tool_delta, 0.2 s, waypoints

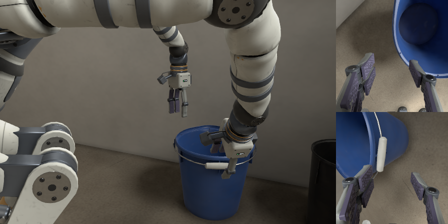R 146 330 621, -8 81 58, 12 58 -80, 65. L 41 281 936, 1 100 -1, 50 -2 -87, 59. Camera 625, 0 29 96, 100 1 0

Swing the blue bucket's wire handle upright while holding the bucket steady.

R508488519520506506500 L519503512498504495490
